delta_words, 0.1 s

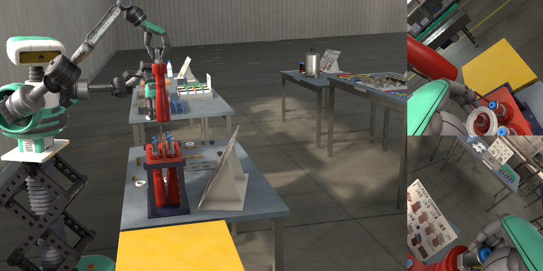R -182 137 1589, 0 100 -1, 97 0 24, 20, tips 15 30 124, 21 65 125, 4 65 125, -12 61 122, -27 63 109. L -241 397 1712, 0 100 0, -24 0 97, 44, tips 16 -17 124, 24 -77 126, 6 -76 125, -10 -43 56, -22 -42 51. Base. Camera 799, -2 28 96, 100 5 0

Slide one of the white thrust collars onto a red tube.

R left 1 up 1 near 2 tipaway 0 close 15t503522492i499484494m501493498r500501500l500500500 L near 1 tipaway 0 close 15t500484497i499507499m500509497r500501500l500500500 B501533490
